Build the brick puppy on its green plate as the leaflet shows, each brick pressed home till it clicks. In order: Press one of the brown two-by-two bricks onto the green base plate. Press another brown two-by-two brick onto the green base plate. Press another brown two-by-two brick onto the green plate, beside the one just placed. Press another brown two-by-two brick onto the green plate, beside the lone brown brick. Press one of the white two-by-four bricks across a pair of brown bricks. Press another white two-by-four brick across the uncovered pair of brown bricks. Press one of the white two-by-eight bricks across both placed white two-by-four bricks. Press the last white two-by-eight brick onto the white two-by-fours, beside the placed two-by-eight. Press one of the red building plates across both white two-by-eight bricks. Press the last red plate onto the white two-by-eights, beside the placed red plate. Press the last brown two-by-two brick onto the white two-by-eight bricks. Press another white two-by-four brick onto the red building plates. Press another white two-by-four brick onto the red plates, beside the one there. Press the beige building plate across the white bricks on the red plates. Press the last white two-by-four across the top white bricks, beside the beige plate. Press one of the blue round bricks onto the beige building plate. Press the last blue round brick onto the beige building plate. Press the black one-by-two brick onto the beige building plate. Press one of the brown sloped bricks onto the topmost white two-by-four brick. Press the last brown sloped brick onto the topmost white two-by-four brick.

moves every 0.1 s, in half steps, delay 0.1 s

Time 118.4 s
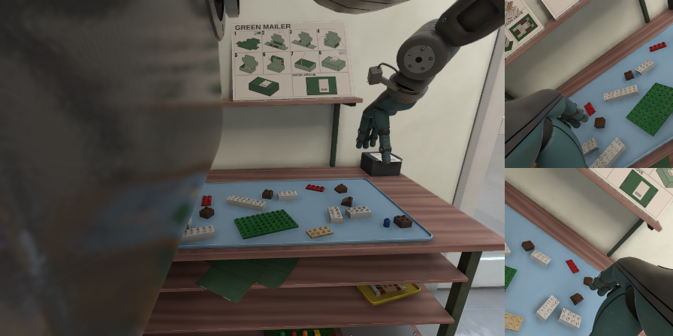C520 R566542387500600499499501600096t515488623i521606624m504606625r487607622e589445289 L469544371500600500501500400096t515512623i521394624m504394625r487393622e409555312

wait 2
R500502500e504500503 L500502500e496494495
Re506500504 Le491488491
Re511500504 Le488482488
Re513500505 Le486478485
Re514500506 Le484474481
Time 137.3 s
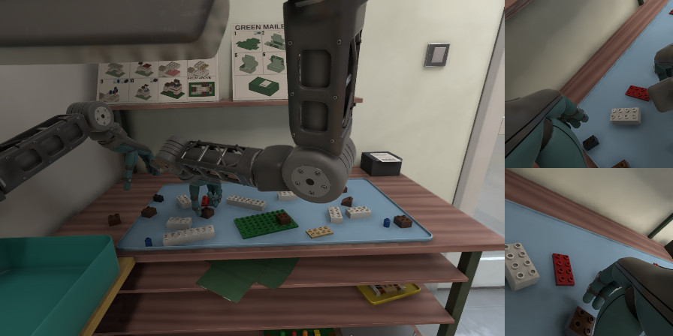C520 R463593421500600500552500585050t516515624i523579625m506579625r490540566e526535349 L417569425500600500463500407096t515512623i521394624m504394625r487393622e381539320

hold
hold
R497502499t499505500i500495500m500496500
R497506499501502502500
Rt500505500i500495500m500496500
Rt500504500i500495500m500496500
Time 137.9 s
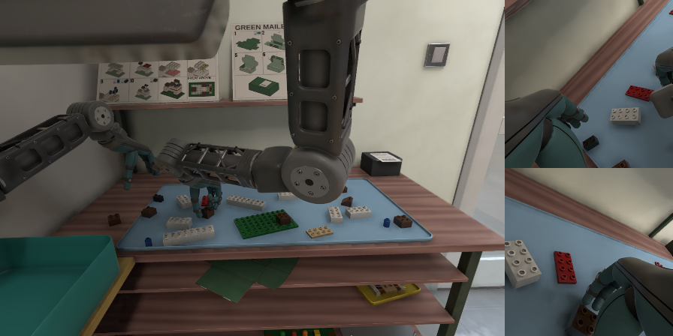C520 R462594421500600500552500585043t515518624i523575625m506576625r490540566e526535348 L417569426500600500463500407096t515512623i521394624m504394625r487393622e381539320

Rt500504500i500495500m500496500
Rt500504500i500495500m500496500
Rt500504500i500495500m500496500
Rt500504500i500495500m500496500
Rt500499500i500499500m500496500
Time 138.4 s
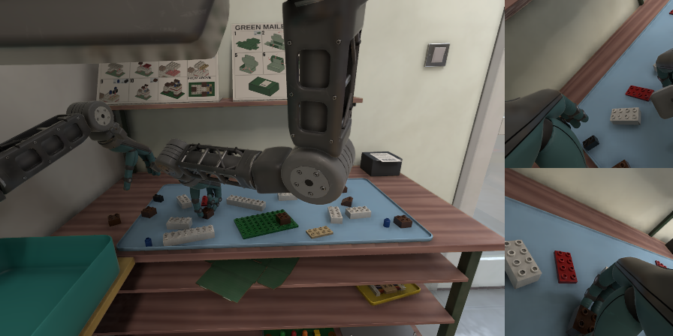C520 R462594421499600500553500585030t515524625i523568626m506569625r490540566e526535348 L417569426500600500463500407096t515512623i521394624m504394625r487393622e381539320

Rt500501499i500498499m500501500
R500500500t501507499i500496499m500499500r500500499
Rt501514498i500494499m500497499r500500497
Rt501516496i499492498m500494498
R500492500r500500497
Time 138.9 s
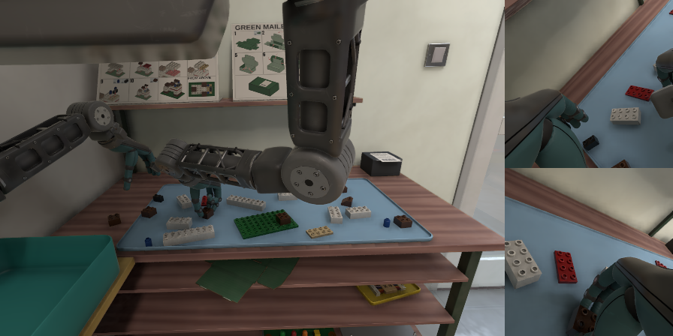C520 R462594421499600500553500585028t515525624i524567626m506569625r490540564e526535348 L417569426500600500463500407096t515512623i521394624m504394625r487393622e381539320

R500476500i499490497m500492497r500500497e506496508
R505458497500502500500i499490498r500500497
R514444493499508498500t502515497m499493498r500500497
R529448482499518498500
R545466469500528500500r500501497
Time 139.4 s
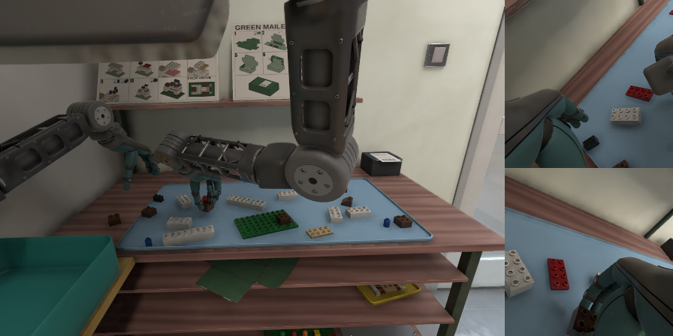C520 R464585420500600500556500583027t515525624i524566626m506568625r490540559e528535348 L417569426500600500463500407096t515512623i521394624m504394625r487393622e381539320

R561486461500536500500 L500500500
R567496459499538498500
R563500461499538498500m500494498r500501499e523504465
R561500461499538498500e524502466
R564502462499538498500
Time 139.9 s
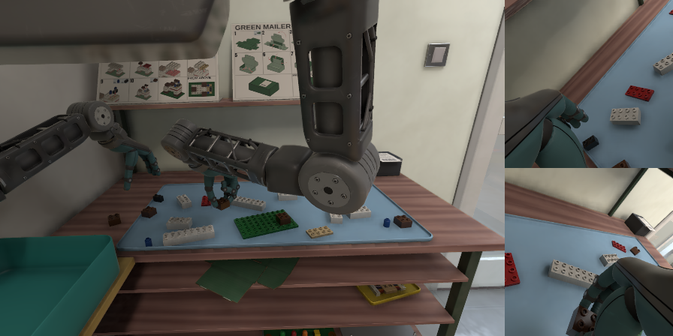C520 R479582410500600500578500562027t515525624i524566626m506568625r490542557e534536339 L417569426500600500463500407096t515512623i521394624m504394625r487393622e381539320

R565502460499538498500r499501499
R560506462500534500500
R552510466500530500500
R540520476499524498500
R526528485499516498500
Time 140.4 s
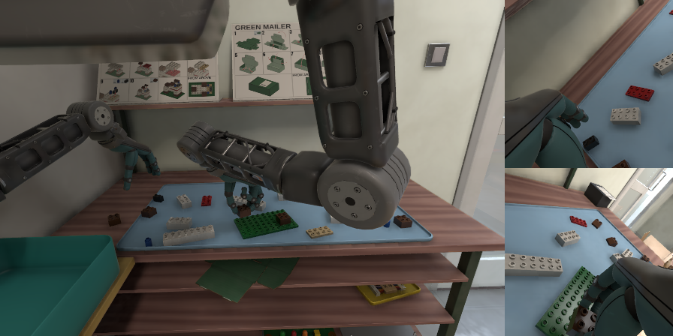C520 R494583401500600500593500536027t515525624i524566626m506568625r489543556e537536329 L417569426500600500463500407096t515512623i521394624m504394625r487393622e381539320

R512528492500508500500
R505520496
R500512500
hold
hold
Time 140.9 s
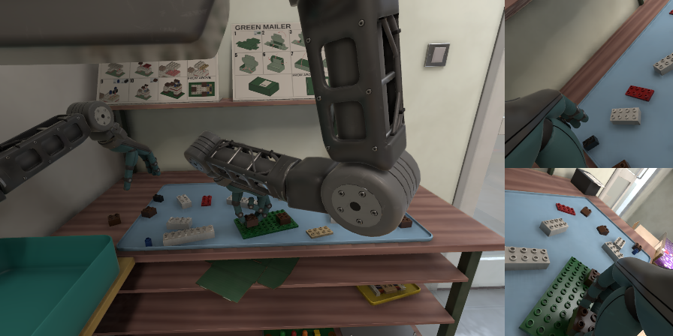C520 R496589399500600500595500531027t515525624i524566626m506568625r489543556e537536327 L417569426500600500463500407096t515512623i521394624m504394625r487393622e381539320

hold
hold
R502504499500508500500
R502510499502514499500
R502512499t503516496i498491497
R500510500500504500500
